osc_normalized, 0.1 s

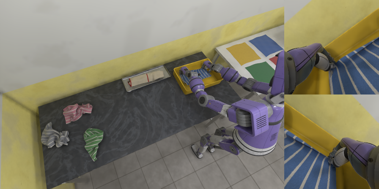R 676 -111 28, 25 -3 -97, 96 -8 25, 0, tips 15 43 123, 22 52 126, 4 51 125, -13 47 121. L 696 119 29, 25 -3 -97, -96 8 -25, 0, tips 17 -42 124, 23 -54 127, 7 -51 126, -13 -47 122. Base. Camera -30 881 1308, 45 -19 -87, -39 -92 0

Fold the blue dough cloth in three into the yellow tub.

[0.007, 0.000, -0.002, 0.000, 0.000, 0.000, 1.00, 0.000, 0.000, 0.000, 0.000, 0.000, 0.000, 0.000, 0.000, 0.000, 0.000, 0.000, 0.000, 0.004, 0.003, -0.007, 0.000, 0.000, 0.000, 1.00, 0.000, 0.000, 0.000, 0.000, 0.000, 0.000, 0.000, 0.000, 0.000, 0.000, 0.000, 0.000, 0.000, 0.000, 0.000]
